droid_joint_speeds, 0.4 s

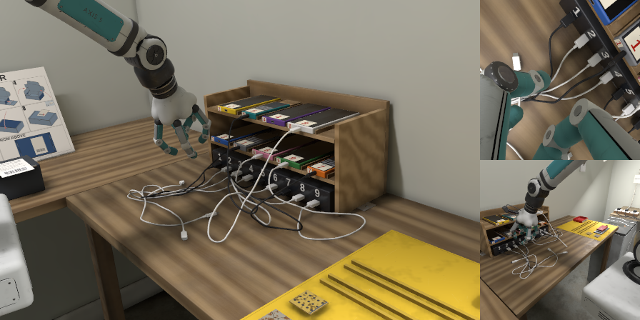R joints -19 7 118 10 27 92, 575 199 131, 41 22 -88, 20 -97 -16, 52, tips 0 -29 147, -20 7 93, 15 19 146, -29 39 146, -46 -15 147. Torso joints 549. Base. Camera 165 -793 459, 45 83 -34, 86 -50 -7

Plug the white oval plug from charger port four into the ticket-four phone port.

[0.03, 0.10, -0.05, 0.32, 0.18, -0.71, 0.68, 0.000, -0.009, -0.034, 0.333, -0.107, 0.089, 0.007, 0.012, -0.033, 0.017, -0.025, -0.020, -0.165, -0.053, -0.045, 0.000, 0.000, 0.000, 0.000]
